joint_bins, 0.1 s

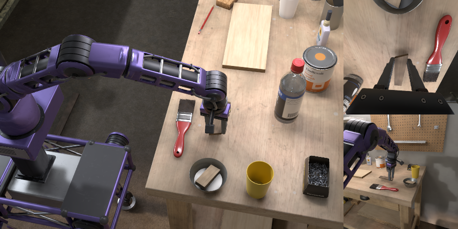R joints 6 50 17 66 -6 63 -76, 654 72 38, 3 15 -99, -99 11 -1, 35. Torso joints 81. Camera 753 -712 1164, -18 58 -80, 97 22 -6

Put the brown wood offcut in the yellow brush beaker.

122 121 125 127 120 133 129 1 128
